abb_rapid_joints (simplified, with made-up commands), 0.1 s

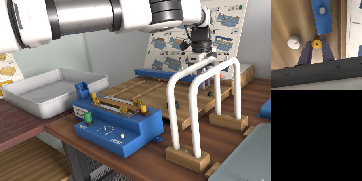R joints 37 89 -103 55 -84 79 -67, 895 -117 18, 0 0 -100, 100 -10 0, 23. Torso joints 661. Base. Camera 113 -473 328, 71 62 -33, 60 -78 -15
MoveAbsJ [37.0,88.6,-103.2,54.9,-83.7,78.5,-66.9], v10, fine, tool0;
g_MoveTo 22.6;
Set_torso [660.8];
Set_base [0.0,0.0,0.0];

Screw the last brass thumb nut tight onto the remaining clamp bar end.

MoveAbsJ [37.1,88.9,-103.1,55.2,-83.5,78.8,-66.9], v20, fine, tool0;
g_MoveTo 0.3;
Set_base [0.0,-0.1,0.0];
